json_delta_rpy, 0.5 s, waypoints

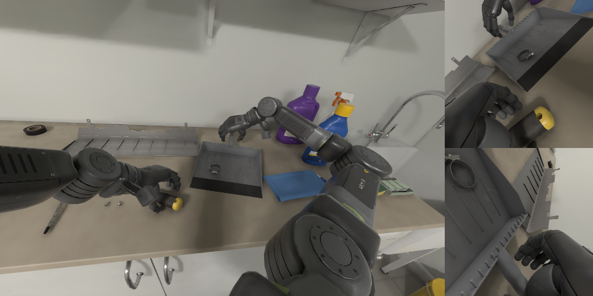R 406 -585 948, 27 -32 -91, 76 64 0, 52, tips 15 13 124, 21 80 126, 4 80 125, -12 81 121, -28 83 109. L 378 -222 918, -8 -12 -99, -24 97 -10, 63, tips 15 -8 124, 21 -86 125, 4 -86 126, -12 -86 122, -27 -88 109. Camera 117 -76 1301, 44 -69 -57, -79 -60 11

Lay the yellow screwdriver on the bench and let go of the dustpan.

{"right": {"position": {"x": -2.2, "y": 2.7, "z": 39.8}, "thumb": {"thumb_x": 0.0, "thumb_y": -0.4, "thumb_z": 0.1}, "index": {"index_x": -0.1, "index_y": -0.1, "index_z": 0.0}, "middle": {"middle_x": 0.0, "middle_y": -0.7, "middle_z": 0.0}, "ring": {"ring_x": 0.0, "ring_y": 0.2, "ring_z": 0.0}, "little": {"little_x": 0.1, "little_y": 0.0, "little_z": 0.0}}, "left": {"position": {"x": -5.7, "y": 7.8, "z": 54.3}, "rotation": {"roll": -4.6, "pitch": -2.5, "yaw": -0.7}, "thumb": {"thumb_x": 0.1, "thumb_y": 0.2, "thumb_z": 0.0}, "index": {"index_x": 0.0, "index_y": -0.2, "index_z": 0.0}, "middle": {"middle_x": 0.0, "middle_y": -0.2, "middle_z": 0.0}, "ring": {"ring_x": 0.0, "ring_y": -0.2, "ring_z": 0.0}, "little": {"little_x": -0.1, "little_y": 0.8, "little_z": -0.5}}}
